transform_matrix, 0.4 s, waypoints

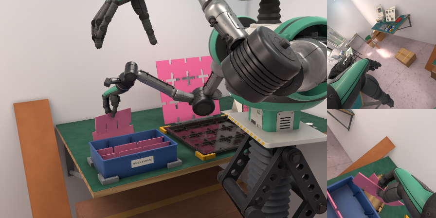R 461 -423 190, 4 -6 -100, 63 -78 7, 0, tips 15 38 124, 23 51 125, 7 51 125, -10 41 57, -22 41 52. L 428 171 534, 0 1 -100, -100 0 0, 96, tips 15 12 123, 21 -106 124, 4 -106 125, -13 -107 122, -28 -104 102. Base. Camera 486 895 592, -18 -94 -29, -98 19 -3
right matrix: 0.779 0.626 0.036 0.461 0.627 -0.777 -0.064 -0.423 -0.012 0.072 -0.997 0.190; gripper: 0.000; thumb: 0.015 0.038 0.124; index: 0.023 0.051 0.125; middle: 0.007 0.051 0.125; ring: -0.010 0.041 0.057; little: -0.022 0.041 0.052
left matrix: 0.000 -1.000 0.003 0.428 -1.000 0.000 0.006 0.171 -0.006 -0.003 -1.000 0.534; gripper: 0.096; thumb: 0.015 0.012 0.123; index: 0.021 -0.106 0.124; middle: 0.004 -0.106 0.125; ring: -0.013 -0.107 0.122; little: -0.028 -0.104 0.102
base: 0.000 0.000 0.000

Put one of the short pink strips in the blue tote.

right matrix: 0.367 0.930 0.033 0.463 0.930 -0.366 -0.022 -0.365 -0.008 0.039 -0.999 0.189; thumb: 0.016 0.050 0.119; index: 0.022 0.046 0.122; middle: 0.005 0.045 0.121; ring: -0.011 0.042 0.056; little: -0.021 0.041 0.051
